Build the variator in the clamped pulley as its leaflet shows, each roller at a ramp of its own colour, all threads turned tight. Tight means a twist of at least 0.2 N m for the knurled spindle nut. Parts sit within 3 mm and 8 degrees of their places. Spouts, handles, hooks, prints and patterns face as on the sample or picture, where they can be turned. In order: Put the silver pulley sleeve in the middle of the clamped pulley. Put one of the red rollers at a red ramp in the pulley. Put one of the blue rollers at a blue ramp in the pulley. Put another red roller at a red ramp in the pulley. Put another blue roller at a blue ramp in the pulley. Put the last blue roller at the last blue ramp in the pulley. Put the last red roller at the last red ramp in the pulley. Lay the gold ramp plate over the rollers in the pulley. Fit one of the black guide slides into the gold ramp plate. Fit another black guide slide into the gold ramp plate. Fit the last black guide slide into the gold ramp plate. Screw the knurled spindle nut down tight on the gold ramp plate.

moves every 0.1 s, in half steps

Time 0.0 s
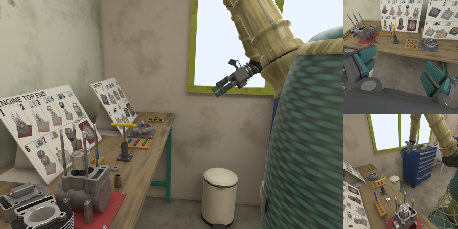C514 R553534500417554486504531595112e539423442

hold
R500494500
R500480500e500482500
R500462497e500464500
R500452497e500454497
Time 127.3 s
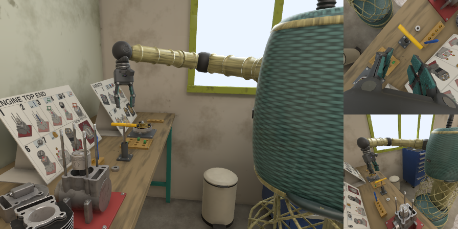C514 R451548489508597479408499461048e546503571

R497494384515438507500
R497496384512438510500e424484432
R499508388511438512500e433498437
R500526389510440513500
R500554399508446512500
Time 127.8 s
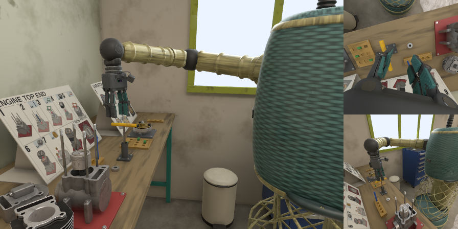C514 R450552458505600495445499416048e526500553

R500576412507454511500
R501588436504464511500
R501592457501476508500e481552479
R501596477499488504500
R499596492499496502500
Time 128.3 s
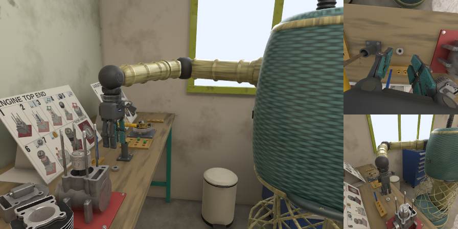C514 R449576445500600499468499405048e517511544

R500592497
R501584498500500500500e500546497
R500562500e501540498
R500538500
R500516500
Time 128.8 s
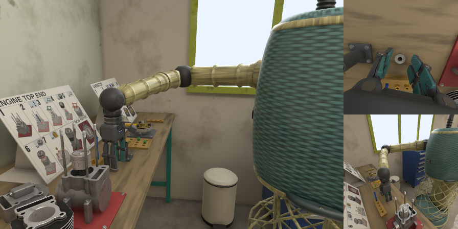C514 R450594444500600499468499405048e517521543

hold
R500500500
R500500500
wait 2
R495498496500496500500
R490498490500492500500
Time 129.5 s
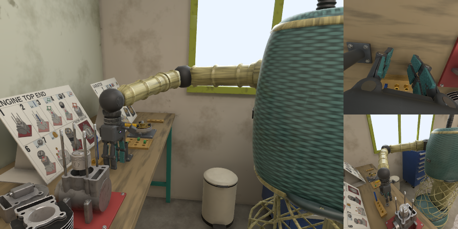C514 R449594444500600499469499405048e517521543

R482496480500486500500e485508480
R475496474500482500500e480504474
R470496470500478500500e475500464
R470494470502478501500
R481498476500484503500
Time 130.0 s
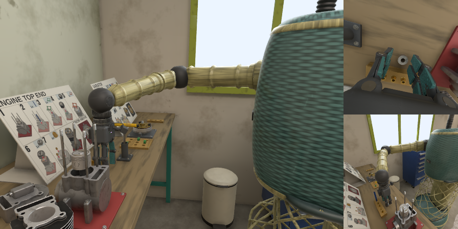C514 R442593437500600500487500401048e511522535

R489498486499490502500
hold
R498500499
hold
hold
hold
